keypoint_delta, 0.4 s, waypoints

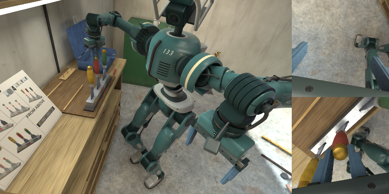R -238 447 900, 0 100 1, 60 -1 80, 25. L 204 358 232, 0 100 0, -55 0 83, 110. Base. Camera 1481, 8 61 79, 99 -13 0

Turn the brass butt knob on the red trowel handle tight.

R500500500506500533491501467 L500500500 B500500500
